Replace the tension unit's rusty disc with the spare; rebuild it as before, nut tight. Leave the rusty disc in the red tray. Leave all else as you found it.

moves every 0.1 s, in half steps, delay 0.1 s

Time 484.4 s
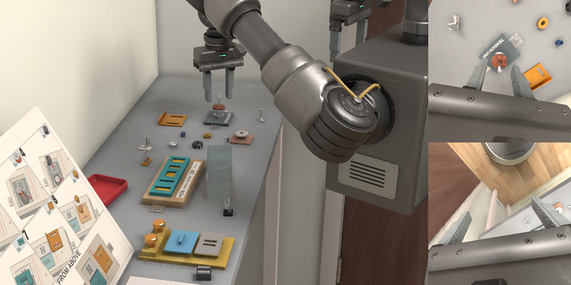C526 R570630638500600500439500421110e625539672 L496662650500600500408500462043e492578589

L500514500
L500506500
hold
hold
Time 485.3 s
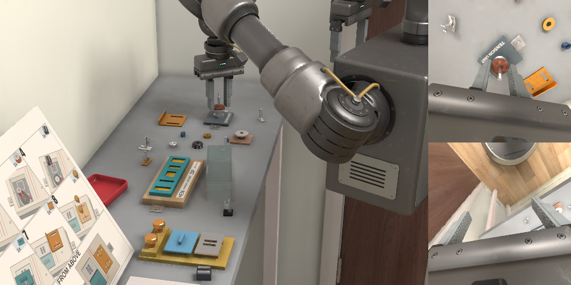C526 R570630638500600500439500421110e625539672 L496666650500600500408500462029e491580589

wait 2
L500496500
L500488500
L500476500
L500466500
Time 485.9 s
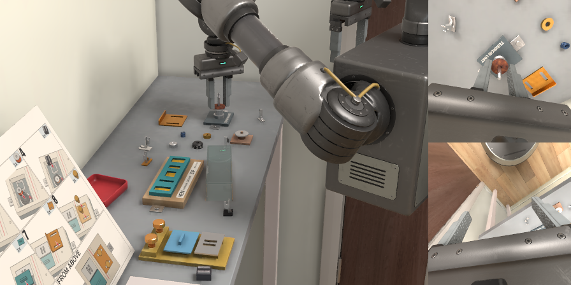C526 R570630638500600500439500421110e625539672 L496665650500600500408500462029e491580589

L502464499
L502470499
L500484500
L500492500
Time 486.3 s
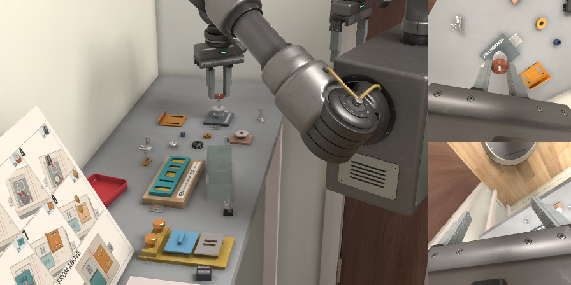C526 R570630638500600500439500421110e625539672 L496659650500600500408500462029e493576588

L500498500
hold
hold
L500486500
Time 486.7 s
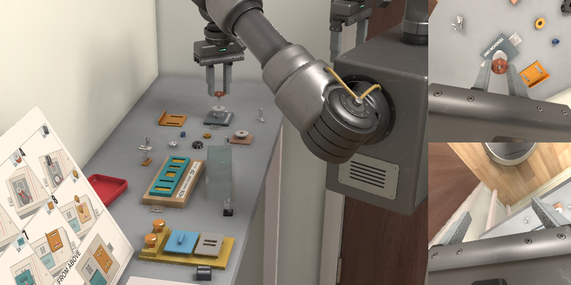C526 R570630638500600500439500421110e625539672 L496658650500600500408500462029e493576588

L499472498
L492458486500496500500
L481456471500492500500
L467470447500488500500e466472445
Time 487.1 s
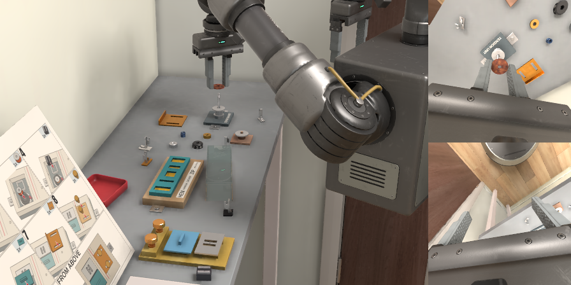C526 R570630639500600500439500421110e625539672 L495651648500600500408500460029e494573586

L453490424499482498500e444482428
L444500411499478498500e435492416
L441502405500478500500e439494410
L443500404500478500500e453484407
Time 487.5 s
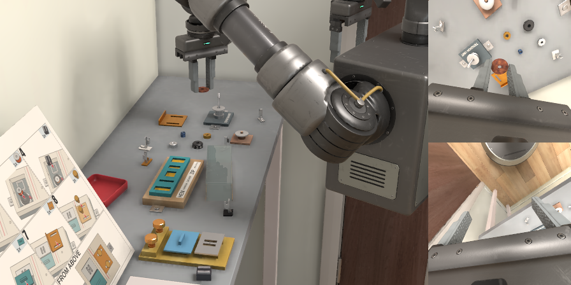C526 R570630638500600500439500421110e625539672 L485649632500600500415500448029e484569572

L443500404500478500500e462484408
L443500404498478501500e463492409
L441502405498478501500e465502411
L441502405499476498500e470504411
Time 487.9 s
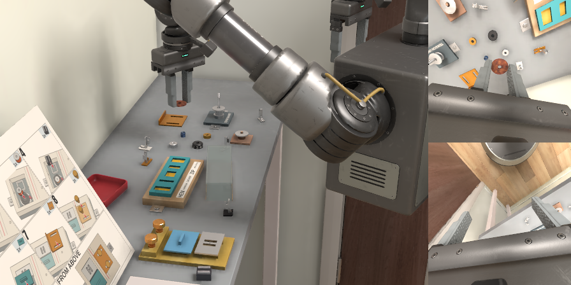C526 R570630638500600500439500421110e625539672 L473649612500600501424500435029e474567552

L441502405499476498500
L443500405498478501500
L443500404498478501500
L441502405498478501500e489510416
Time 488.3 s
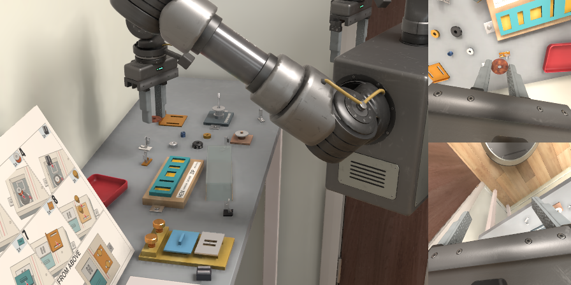C526 R570630638500600500439500421110e625539672 L460650591500600500436500423029e468568533

L442504407500478500500e494512418
L442508407500478500500e495518420
L445516408498478501500e494524427
L448522416498480501500e494526438
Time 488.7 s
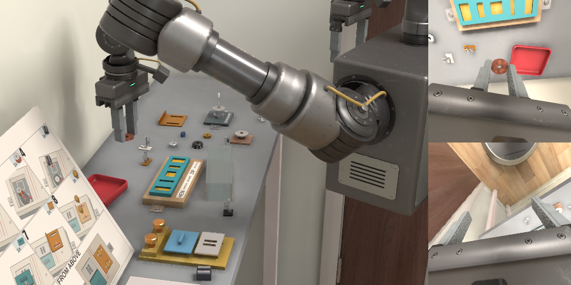C526 R570630638500600500439500421110e625539672 L448651571501600501450501414029e466572515

L455526428498484501500e495526446
L467520447498488501500e497520462
L480512467500492500500e499512477
L492506486
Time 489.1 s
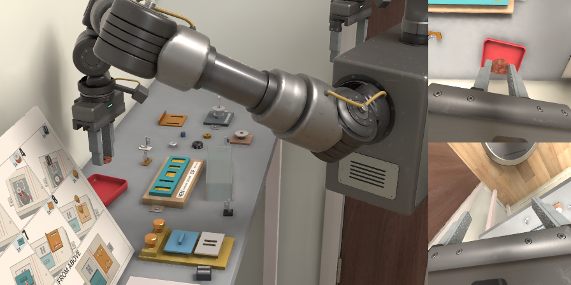C526 R570630638500600500439500421110e625539672 L439656557501600500460500409029e465577503

L498502496
hold
hold
L500510500501502502500
L498524501499504503500
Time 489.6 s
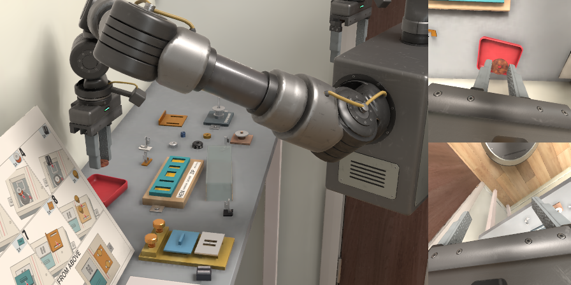C526 R570630638500600500439500421110e625539672 L439656556501600500460501408029e465578502

L496546502500506500500
L494562502500508500500
L496562502
L500548500
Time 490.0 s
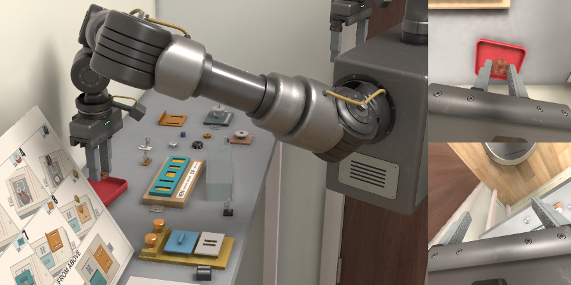C526 R570630638500600500439500421110e625539672 L438665557500600500456500410029e462582502

L502532499
L502518499
L500508500
hold
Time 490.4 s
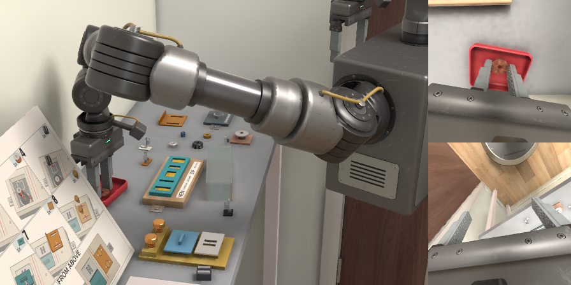C526 R570630638500600500439500421110e625539672 L438673557500600500456500410029e461587502

L500500500
hold
L500500500500500500510
L500500500500500500508
hold
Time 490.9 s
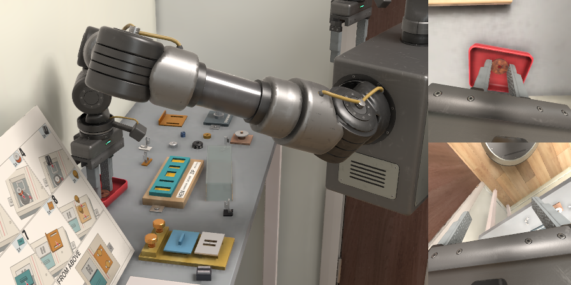C526 R570630638500600500439500421110e625539672 L438673557500600500456500410033e460587502

hold
L500498500
L500486500e505486502
L500468500
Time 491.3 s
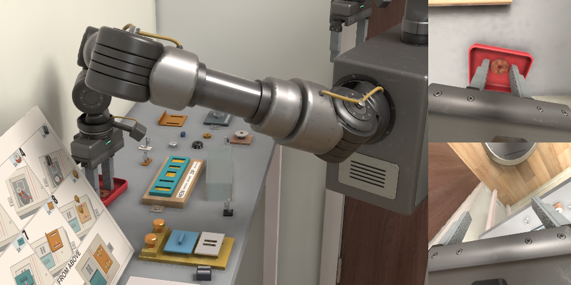C526 R570630638500600500439500421110e625539672 L438673557500600500456500410037e460587502

L501438502
L503414503500502500507
L516408513500506500500
L530418525500512500500e530440520
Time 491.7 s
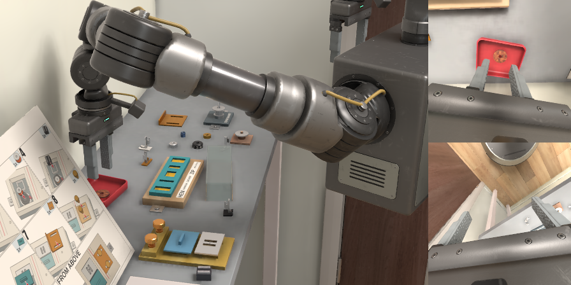C526 R570630638500600500439500421110e625539672 L438659557500600501455500411037e463581502

L551448544499522498500e529440533
L568476559499530498500e519456540
L578494567500534500500
L581500570500536500500
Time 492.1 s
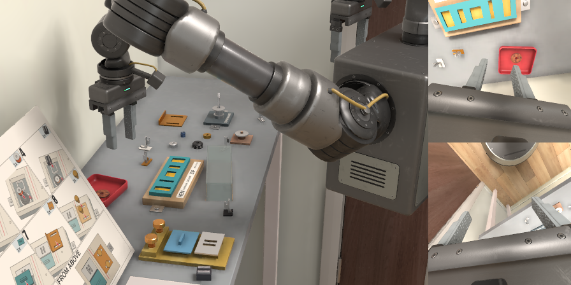C526 R570630638500600500439500421110e625539672 L450649567500600500440500420044e469570508

L584502571500538500500
L584500573500538500500e510480565
L585500575500538500500e509484570
L584500573501536497500
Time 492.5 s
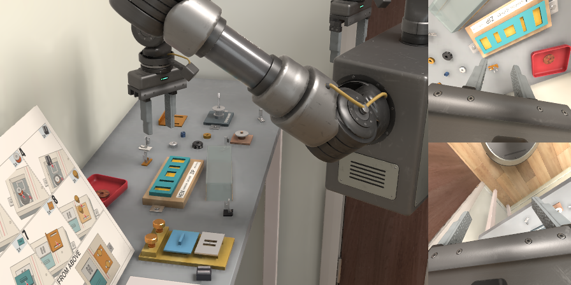C526 R570630638500600500439500421110e625539672 L468649582499600500420499439044e470565520

L584500573501536497500
L584500573502536499500
L586500572500538500500
L586500572499538498500e533486586
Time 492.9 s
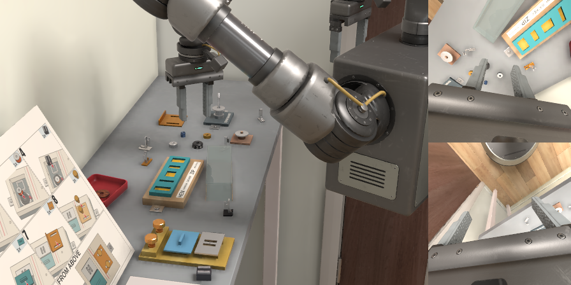C526 R570630638500600500439500421110e625539672 L486650598499600500407499463044e473563536

L584506573501536497500e538488586
L584512571502534499500
L574520563502528499500
L561526553500522500500
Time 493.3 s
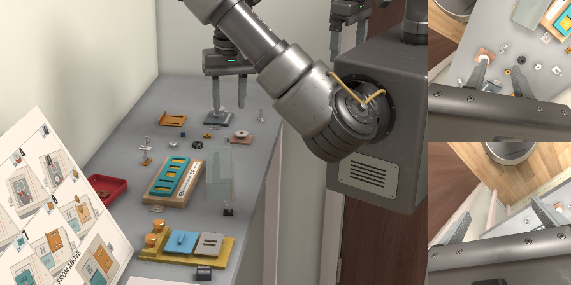C526 R570630638500600500439500421110e625539672 L505652615500600500400500490044e482561559

L541524537500516500500
L527516523502510499500
L513508510
hold
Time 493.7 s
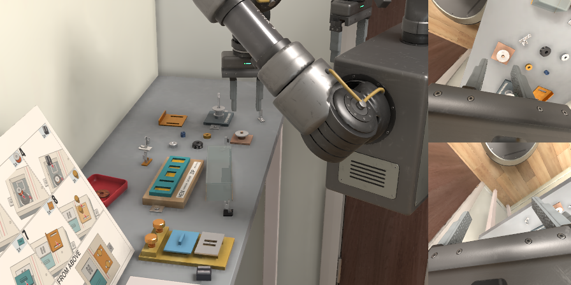C526 R570630639500600500439500421110e625539672 L512656620500600500400500498044e485563567

hold
hold
L494510500
L490522502
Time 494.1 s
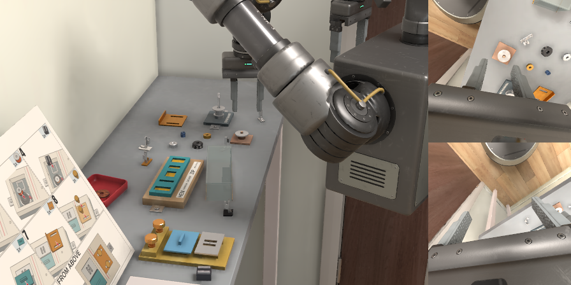C526 R570630638500600500439500421110e625539672 L512656620500600500400500498044e485563567

L487542501
L487556501e488530518
L492552501
L496536502
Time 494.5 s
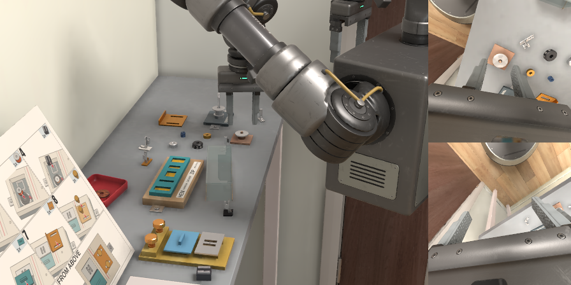C526 R570630638500600500439500421110e625539672 L509665621500600500400500498044e483568570

L499524498
L501518497
hold
hold
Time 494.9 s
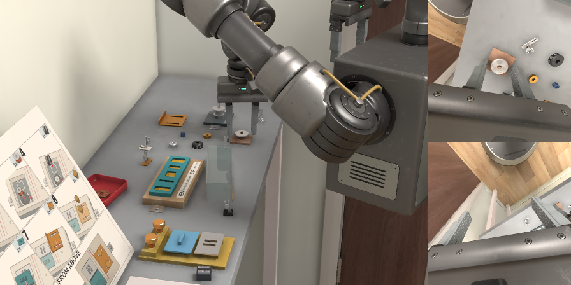C526 R570630638500600500439500421110e625539672 L509670620500600500400500498044e481572572

hold
L500500500
hold
L500500500500500500460
L500500500500500500460
L500500500500500500460
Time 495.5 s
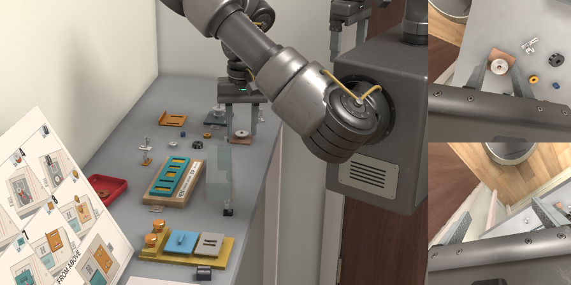C526 R570630638500600500439500421110e625539672 L509671621500600500400500498034e481572572

L500500500500500500466
hold
hold
L500492500
L500480500
